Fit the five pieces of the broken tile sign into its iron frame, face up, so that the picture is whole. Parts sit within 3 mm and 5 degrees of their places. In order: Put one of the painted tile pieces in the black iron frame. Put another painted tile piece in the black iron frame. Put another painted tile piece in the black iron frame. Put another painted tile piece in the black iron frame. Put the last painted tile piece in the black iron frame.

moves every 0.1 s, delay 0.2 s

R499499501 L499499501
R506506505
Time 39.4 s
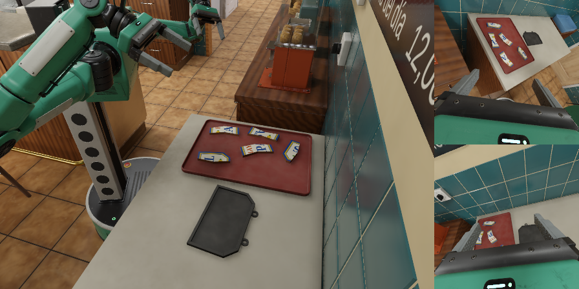C540 R480566412586548481473510404110e373593375 L495602548526563427422468446110e466631654

R517518511
R528529515
R533533518500500500462
R534535519
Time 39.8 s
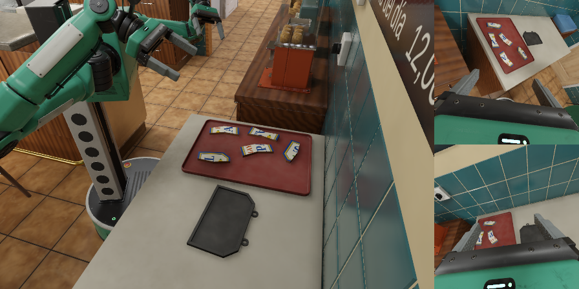C540 R487573415586548481473510404110e377593374 L495602548526563427422468446110e466630654

R535535519
R535534519
R535533519499502501500
R533532518500509503500
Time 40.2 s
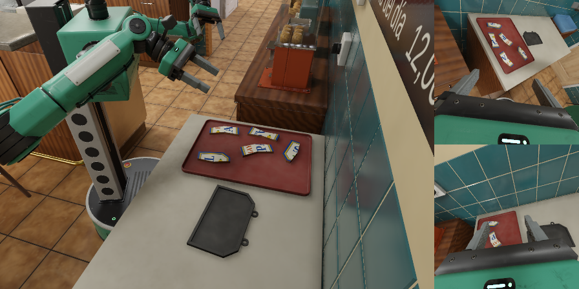C540 R503588422585548480472511405072e393594372 L495602548526563427422468446110e466630654

R532530517501518505500e594532510
R532528516501524506500e600530522
R532527517502527507500
R531527517502526507500e583517538
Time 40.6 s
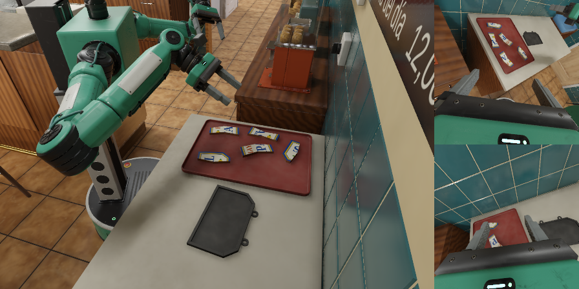C540 R518602429576554464451510413072e428605376 L495602548526563427422468446110e466630654

R527526516503524506500e562496533
R524524513503522505500e543472525 Le500500500
R524524512504522505500e537460526 Le500501499
R528527513506525505500e541461534
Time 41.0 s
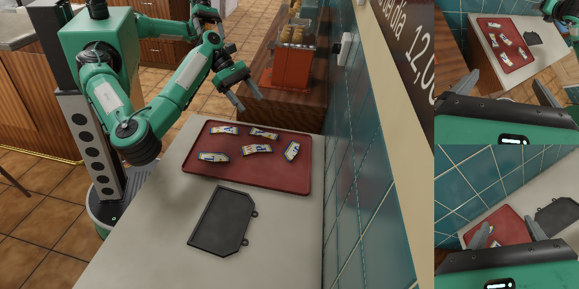C540 R530614436553563443424507436072e455604388 L495602548525563427422468446110e466630654

R532531515507527505500e544471541
R534533516507528505500e543485544
R533533516508528504500e540492546
R533534516509528503500e537494548
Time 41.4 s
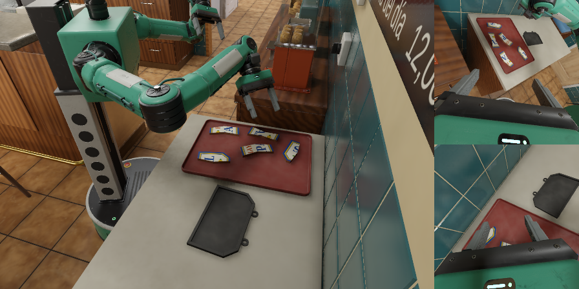C540 R544626442525571434405505469072e472591404 L495602548526563427422468446110e466630654

R533534516509528502500e534494551
R533536516509528501500e532496555
R534536515509528499500e530506557
R534536515509527498500
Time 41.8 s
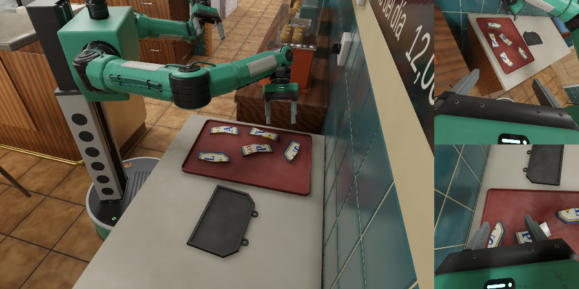C540 R558641449494579439401502511072e486589425 L495602548526563427422468446110e466630654

R529538512509525497500
R521538509508523497500
R512528504506516497500
R504515502503508498500
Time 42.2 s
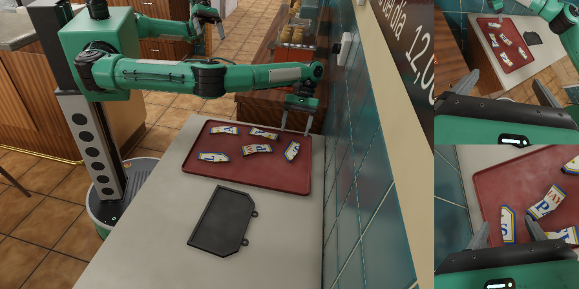C540 R571656454476586455412500548072e496598446 L495602548526563427422468446110e466630654

hold
hold
hold
hold
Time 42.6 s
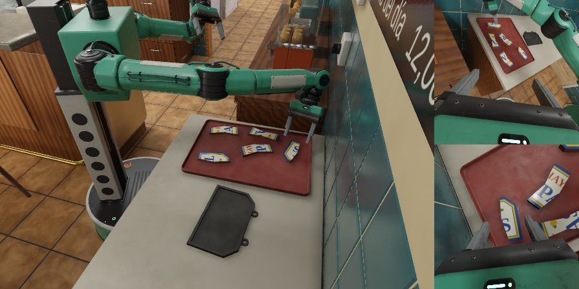C540 R572660454474587459416500554072e496601450 L495602548526563427422468446110e466630654

R498500500
R496500500
hold
hold
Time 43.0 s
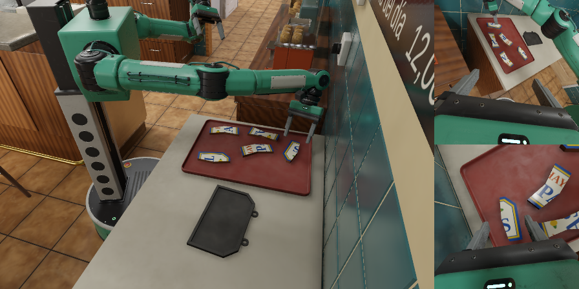C540 R572661455474587459416500554072e496602450 L495602548525563427422468446110e466630654

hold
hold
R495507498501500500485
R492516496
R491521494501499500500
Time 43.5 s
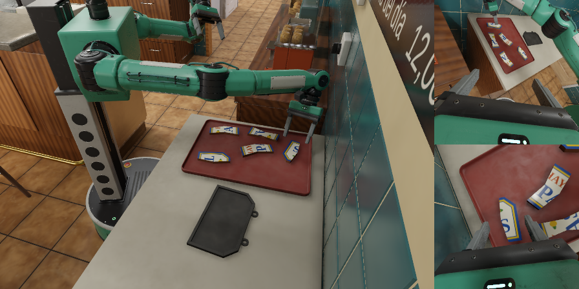C540 R571661455474587459416500554072e496602448 L495602548525563427422468446110e466630654

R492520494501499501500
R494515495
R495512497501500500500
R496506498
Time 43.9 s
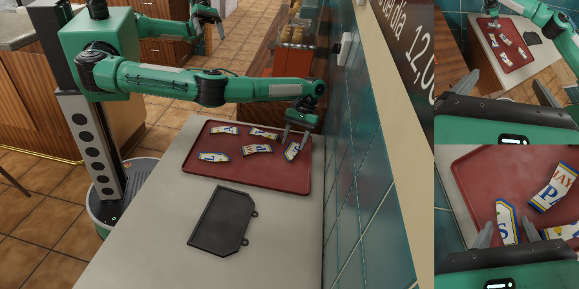C540 R569669452474588460415499553057e495606444 L495602548525563427422468446110e466630654

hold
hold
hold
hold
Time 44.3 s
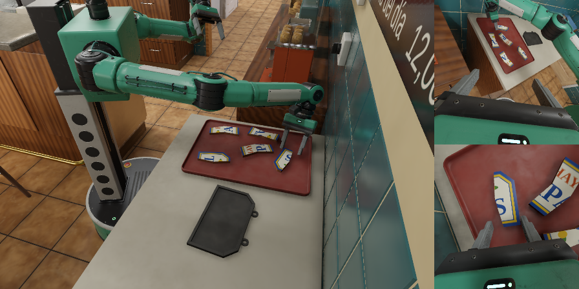C540 R568672451474588460415499553057e494606443 L495602548526563427422468446110e466630654

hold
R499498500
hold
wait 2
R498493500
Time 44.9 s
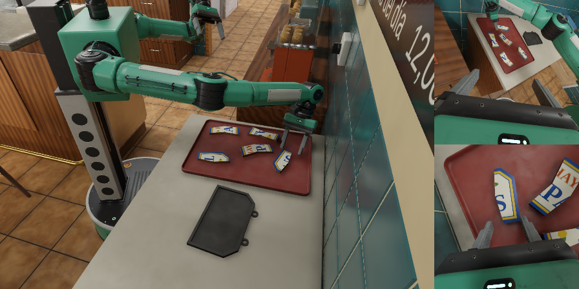C540 R568672452474588460415499553057e495606443 L495602548525563427422468446110e466630654

R498487500499500501515
R495479497496500503500
R491477493491501505500
R486479487489502507500
R483485484489502507500
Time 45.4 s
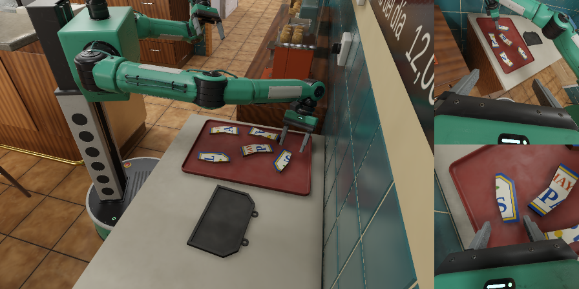C540 R567666451471586457415498553072e495603444 L495602548525563427422468446110e466630654

R488492488
hold
R498499500499500501500
R498499501
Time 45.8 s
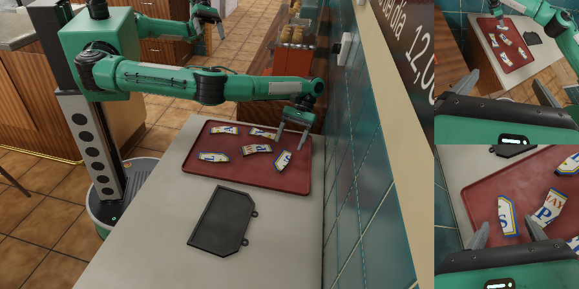C540 R563661446465578448416499555072e494602443 L495602548525563427422468446110e466630654

hold
R498500499500500499485
R494506494
R491513489
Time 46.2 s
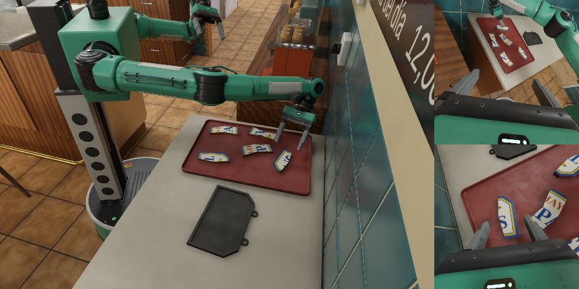C540 R563661446464577447416498555072e495602443 L495602548525563427422468446110e466630654

R489518487
R489518487500501501500
R491515489
R493512492500500500500
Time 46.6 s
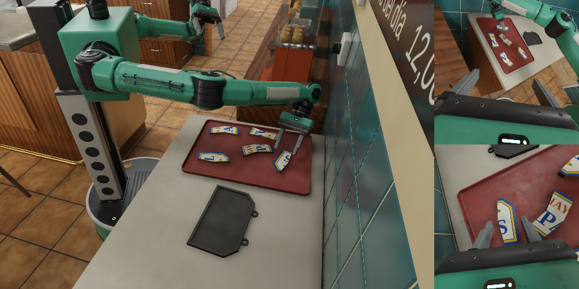C540 R560667442465577447416499555057e493604437 L495602548525563427422468446110e466630654

hold
R497502499
hold
hold
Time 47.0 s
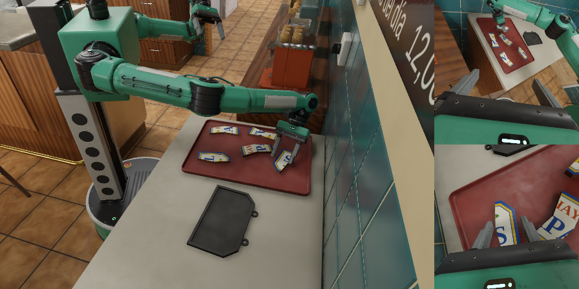C540 R558671439464577447417499555057e492606435 L495602548526563427422468446110e466630654

R499499500500500500460
R499499500500500500460
R499499500500500500460
R499499500500500500490
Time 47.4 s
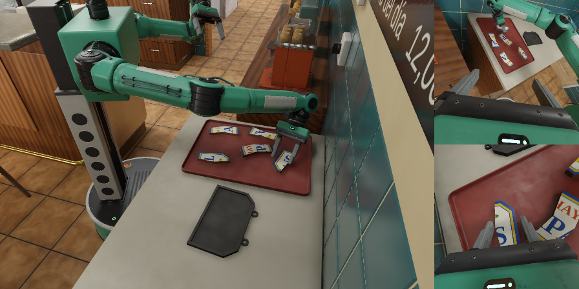C540 R558671439464577447417499555045e492606435 L495602548525563427422468446110e466630654

R499498500500500500490
R499493500500500500490
R498487500
R496480498
R495478497e498485495
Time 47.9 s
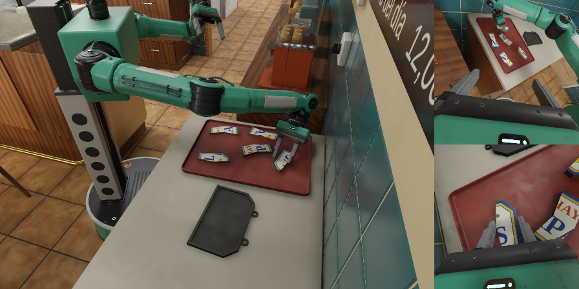C540 R558670439464577447417498555045e492605434 L495602548525563427422468446110e466630654

R496484497e499488500
hold
hold
R499498501
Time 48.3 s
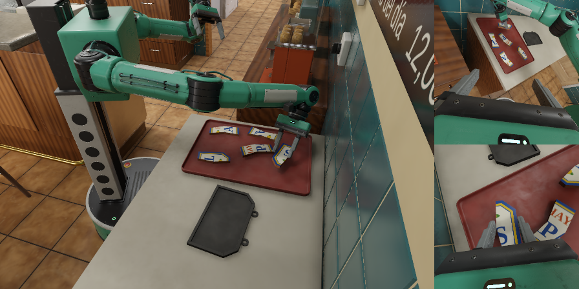C540 R557663438464577447416499555045e491600432 L495602548526563427422468446110e466630654

hold
hold
R487493488500490500500
R476488475501480500500
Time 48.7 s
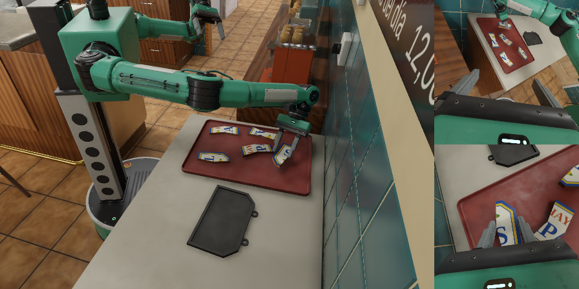C540 R557663438464577447416498555045e491600432 L495602548525563427422468446110e466630654

R466487465501474500500
R463491463501472500500
R463496463501471501500
R464497464501472501500
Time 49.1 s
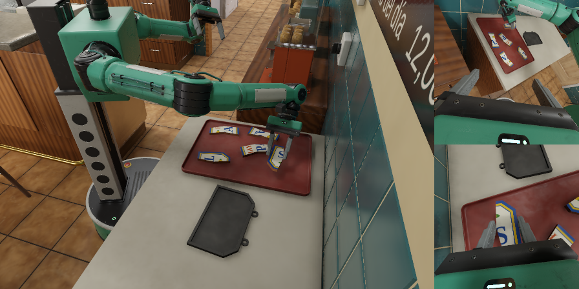C540 R547659426482577439404499528045e476593409 L495602548525563426422468446110e466630654

R464498464501472501500
R463499464501472500500
R463500464501472500500
R464500465501472500500
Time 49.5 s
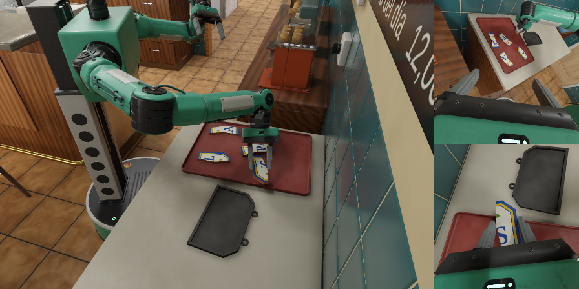C540 R533658410508578437401499486045e451592387 L495602548525563427422468446110e466630654

R465500466500472499500
R465501466500472499500
R465502466500472499500
R466502465501472499500
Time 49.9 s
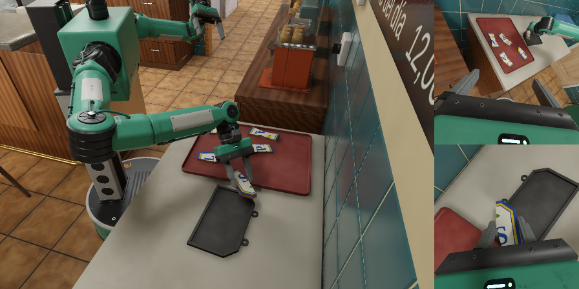C540 R518659394533578446415500448045e417600373 L495602548525563427422468446110e466631654

R467503466501473499500e417532503
R467505466500473499500
R471509470500475499500
R477511476500480499500
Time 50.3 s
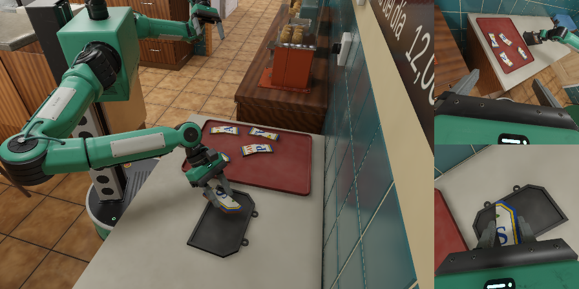C540 R504661379551578464441501419045e381613373 L495602548525563427422468446110e466631654

R488507487499488499500
R495502496
hold
hold
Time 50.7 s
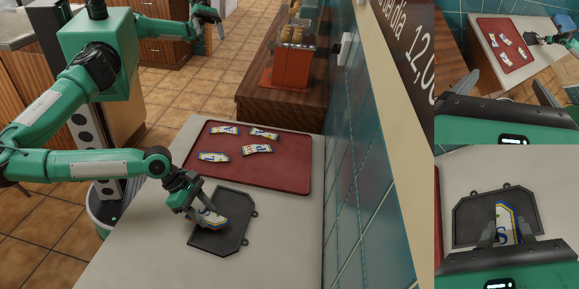C540 R496665370559577477463501407045e370615377 L495602548526563427422468446110e466631654

hold
hold
R500498501
hold
hold
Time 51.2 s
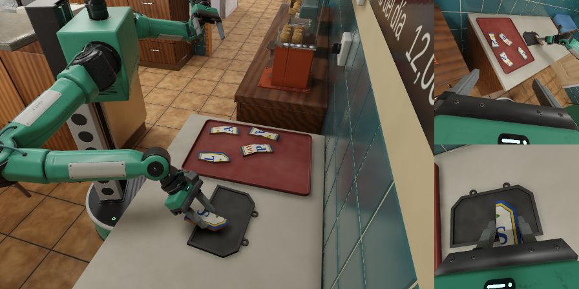C540 R496665370559577477463501407045e370615377 L495602548525563427422468446110e466631654

hold
R503500489500500501500e506500498
R507502477e512499497
R510503472500500502500e513498496
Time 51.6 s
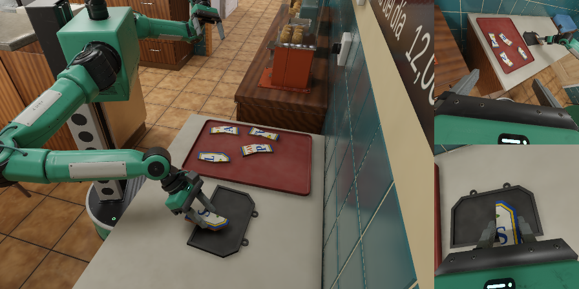C540 R497665369559578477463500407045e370615376 L495602548526563427422468446110e466631654

R509505474499500502500
R506507482
R502507490499500501500
R501504496
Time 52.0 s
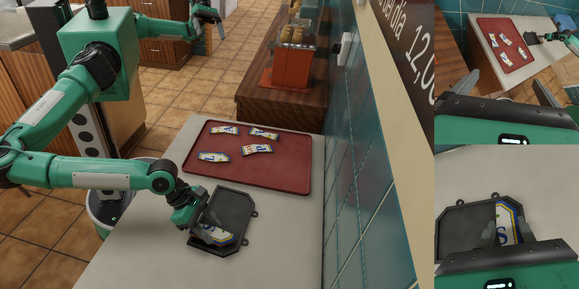C540 R501668358557579477463499407045e376614375 L495602547525563427422468446110e466631654

R500502498500500499500
R499501500499500497500
R498502500498500495500
hold
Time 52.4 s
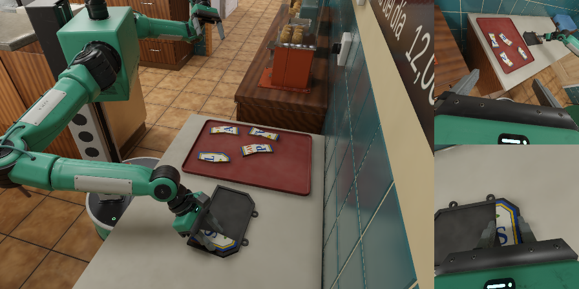C540 R502670357558578477464499407045e376614375 L495602548525563427422468446110e466631654

R498500500
hold
hold
R499500500500500500514
R499500500500500500509
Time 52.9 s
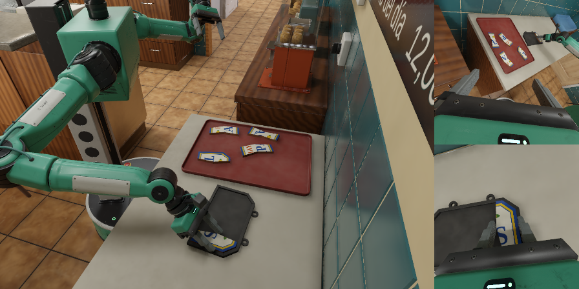C540 R501670357560576476464499407045e375614375 L495602548526563427422468446110e466631654

hold
hold
R499499501
hold
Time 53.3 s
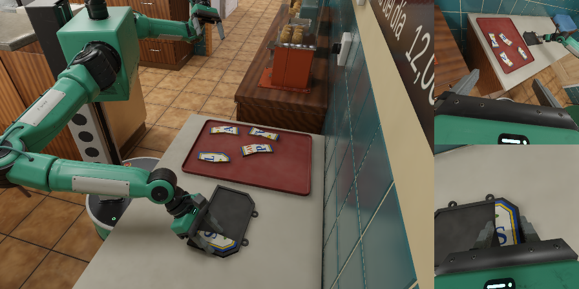C540 R501670356560576476464499407054e375614375 L495602548525563427422468446110e466631654

hold
R499494501
R500488503
R503479514
R507475528
R511477542499501499500e511499497
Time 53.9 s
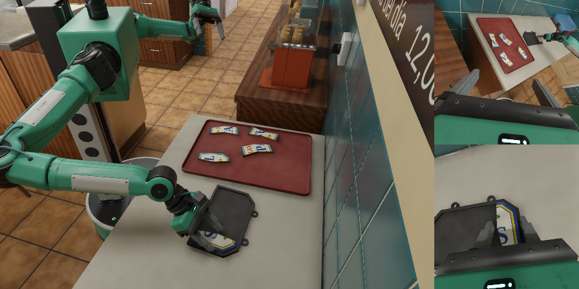C540 R502666358560576476464499407054e375614375 L495602547525563427422468446110e466631654

R513483549e517499496
R514487553500501499500e523496495
R514489554500501499500e528491494
R513491554e534490495
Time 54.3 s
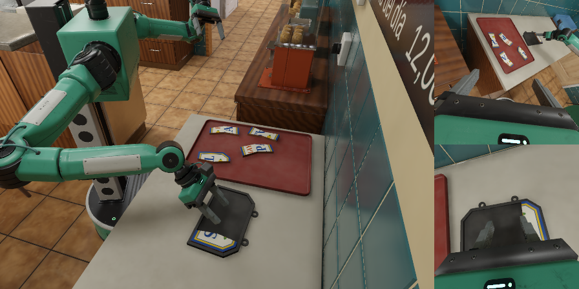C540 R507659377561575474462499407054e381613373 L495602548526563427422468446110e466630654

R513492554500501499500
R514493555
R514495555
R514496554499501499500
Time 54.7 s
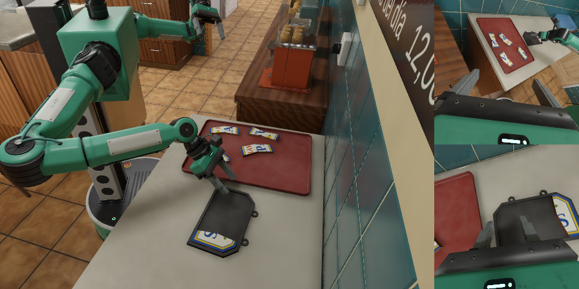C540 R513656400561574473461499408054e396608372 L495602548526563427422468446110e466630654

R514497553
R513497553
R514497553500501499500
R514498554e564478520
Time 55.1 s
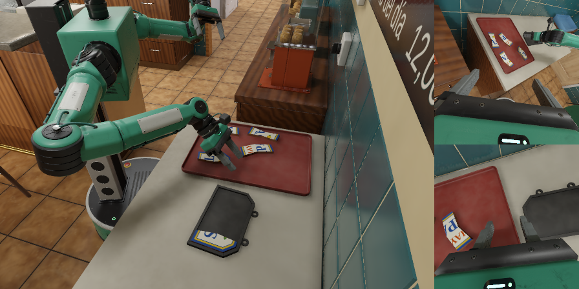C540 R520655422562573472460499408054e419600373 L495602548526563427422468446110e466630654

R515498553
R515498553499501499500
R515501553e561488535
R516502552499501499500e558489539
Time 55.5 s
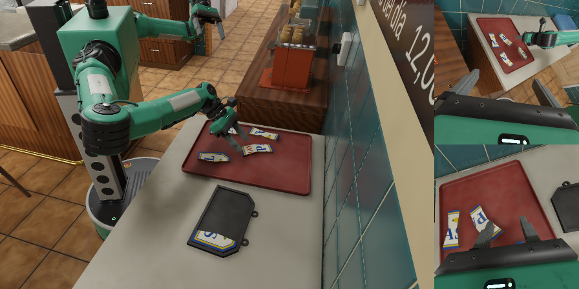C540 R526655445563572470458499409054e445592383 L495602548526563427422468446110e466630654

R516502552e553492541
R517503553499501499500e551497544
R517506550e546501547
R516510543e537504541
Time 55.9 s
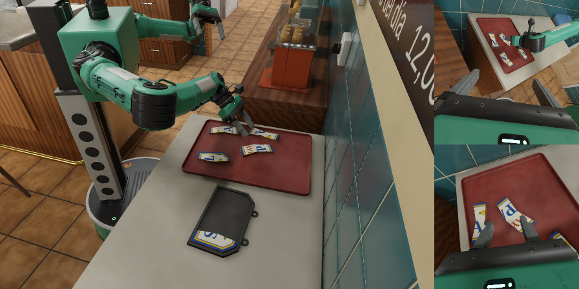C540 R533657467563571469457499410054e468589400 L495602548525563427422468446110e466630654

R514513532500500499500e527507533
R508509517
R502503506
hold
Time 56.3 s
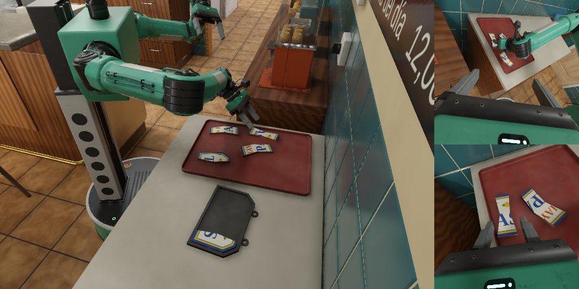C540 R539661482563571468456499410054e480591414 L495602548525563427422468446110e466630654

hold
hold
hold
hold
R500500499
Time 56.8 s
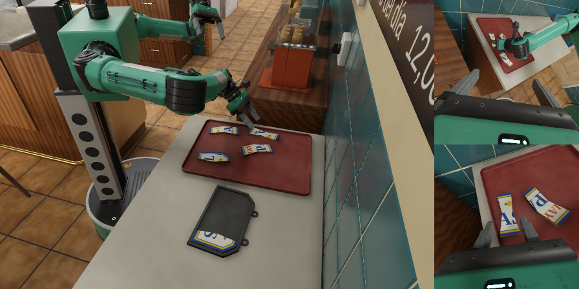C540 R539662482564571469457499410054e480591414 L495602548526563427422468446110e466630654

hold
hold
hold
R506504496500500500485
R514510491
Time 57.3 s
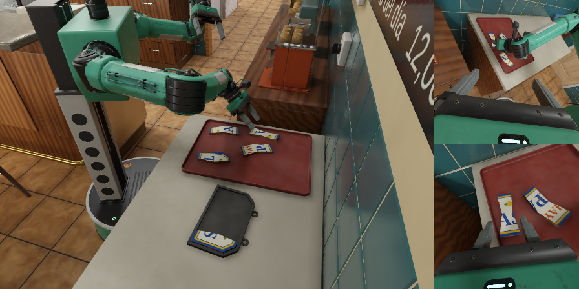C540 R540662482564571469457499410054e480591414 L495602548525563427422468446110e466630654

R518514489500500499500
R518514490501500499500
R514513492
R509510495
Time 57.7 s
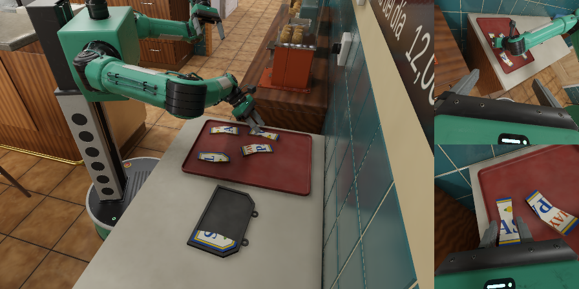C540 R547667478564570469456500410039e480594413 L495602548526563427422468446110e466630654

R504506498
hold
hold
hold
